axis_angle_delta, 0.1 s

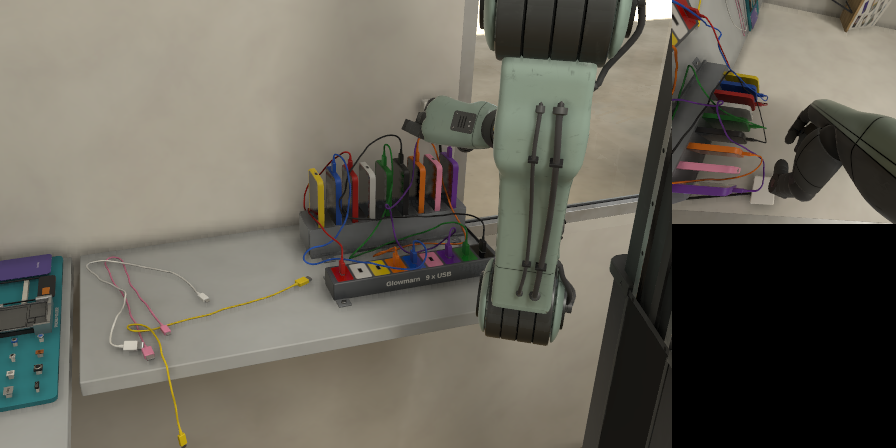R 73 -642 1091, 3 -91 -41, 96 -9 26, 18, tips 22 30 129, 23 82 130, 8 52 89, -14 48 80. Camera 285 672 1612, -2 -88 -47, -100 3 -1

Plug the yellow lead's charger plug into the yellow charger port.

position: 3.5 2.3 0.0; rotation: 0.85 -0.33 -0.41 10.1; gripper: 1.8; thumb: 0.0 0.0 0.0; index: 0.0 0.0 0.0; middle: 0.0 0.0 0.0; ring: 0.0 0.0 0.0
